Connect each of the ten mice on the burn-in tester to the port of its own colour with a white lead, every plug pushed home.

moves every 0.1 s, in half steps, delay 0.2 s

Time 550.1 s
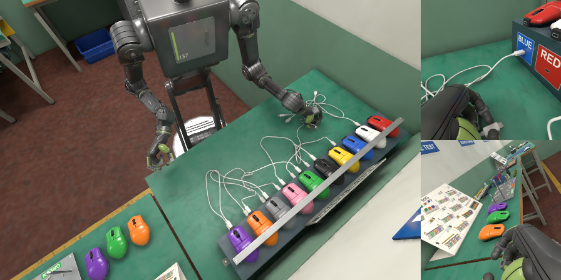C561 R446685321548534419414500449010t517529607i518565608m506543574r490540566l478539559e398681432 L614711381530586459419500442003t519467607i519443608m507455563r490457555l478458550e543686453

Lt498503500i499494500m500502507r500502506l501502505
Lt498499500i499496500m500502508r500501505l500501504
Lt499497500i500500499m500500506r500501507l501501506
Lt500496498i501504498r500501505l501501505
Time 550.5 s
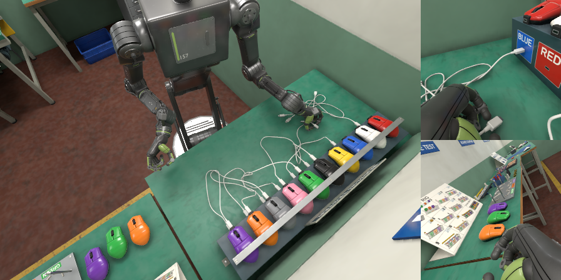C561 R446685321548534419414500449010t517529607i518565608m506543574r490540566l478539559e398681432 L614712381529587459419500442013t519473607i518435608m507456567r490459557l478460552e543686453

Lt500493497i501509497m500499499r500500502l501500502
Lt501490495i502511495m500500497r500500497l500499498
Lt500502501i500498501m499500502r500500502l500500501
Li499494503m499500502l500500502
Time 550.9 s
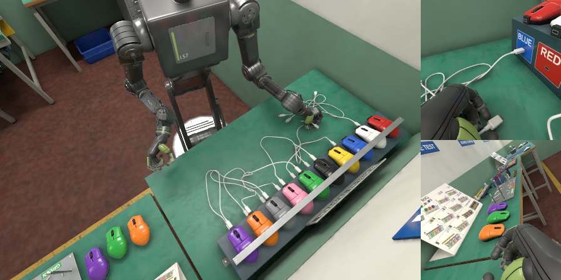C561 R446685321548534419414500449010t517529607i518565608m506543574r490540566l478539559e398681432 L614712381529587459419500442007t518469605i518438606m507456572r490460564l479461558e543686453

Lr500500503l501501503
L500500500m500500502r500500503l500500501
L501500499
hold
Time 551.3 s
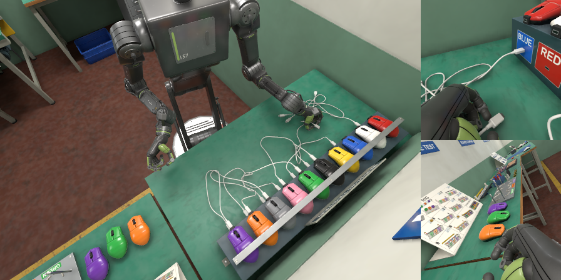C561 R446685321548534419414500449010t517529607i518565608m506543574r490540566l478539559e398681432 L614712381529587459419500442008t518469606i518437607m506457573r490460565l479461559e543686453

Lr500499501
L500500500
hold
L500492500
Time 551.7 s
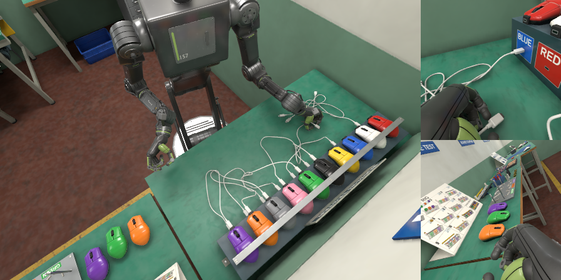C561 R446685321548534419414500449010t517529607i518565608m506543574r490540566l478539559e398681432 L614712381529587460419500442010t518471606i518435608m506457574r490460567l478461559e543686453

L500478500r499499500
L496454502500490500500
L486432504500476500500r500500499e505500461
L479446503500468500500e515496462
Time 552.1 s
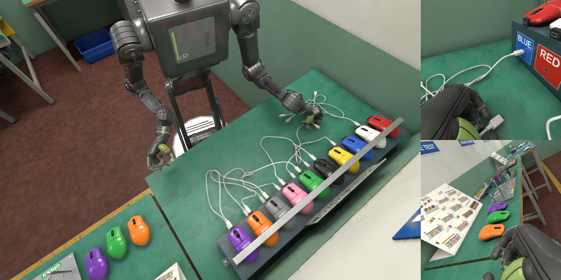C561 R446685321548534419414500449010t517529607i518565608m506543574r490540566l478539559e398681432 L614710381529587459419500441010t518471606i518435608m506457575r490459567l478461559e543686453

L479484503500466500500e508496467
L487516502500474500500
L494530500
L499524501
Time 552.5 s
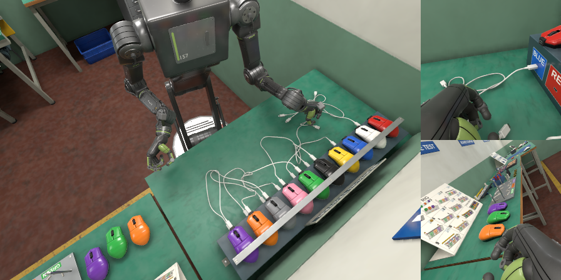C561 R446685321548534419414500449010t517529607i518565608m506543574r490540566l478539559e398681432 L611700382536587465431500428010t518471606i518435608m506457575r490459567l478461559e545685445

L499512501
hold
hold
hold
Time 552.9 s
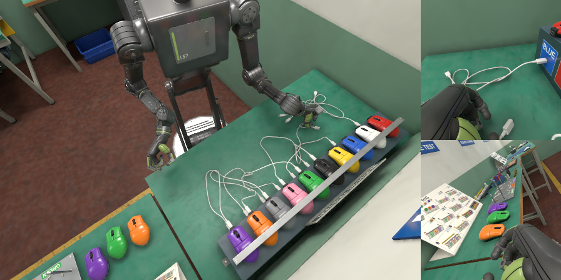C561 R446685321548534419414500449010t517529607i518565608m506543574r490540566l478539559e398681432 L610706382538587468437500422010t518471606i518435608m506457575r490459567l478461559e543686445

hold
hold
hold
hold
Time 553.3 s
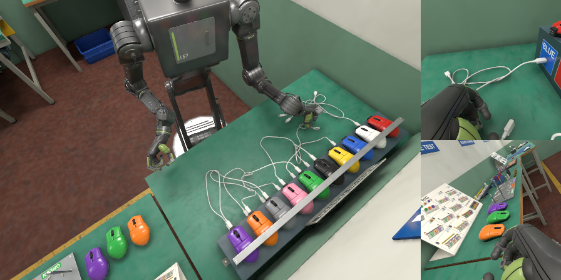C561 R446685321548534419414500449010t517529607i518565608m506543574r490540566l478539559e398681432 L610706382538587468437500422010t518471606i518435608m506457575r490459567l478461559e543686445

hold
hold
hold
hold
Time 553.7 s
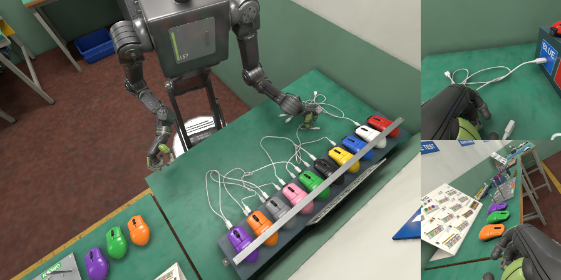C561 R446685321548534419414500449010t517529607i518565608m506543574r490540566l478539559e398681432 L610706382538587468437500422010t518471606i518435608m506457575r490459567l478461559e543686445

hold
hold
hold
hold
